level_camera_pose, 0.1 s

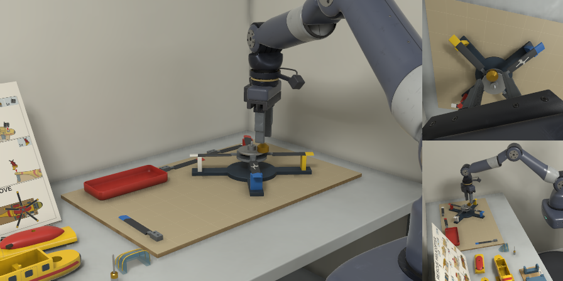R 118 423 1350, -1 100 0, -38 0 -92, 42. Base. Camera 533, 0 31 95, 100 1 0
R530606588499600500462500408042 B500500500

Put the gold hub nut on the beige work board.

R530607588499600500462500408042
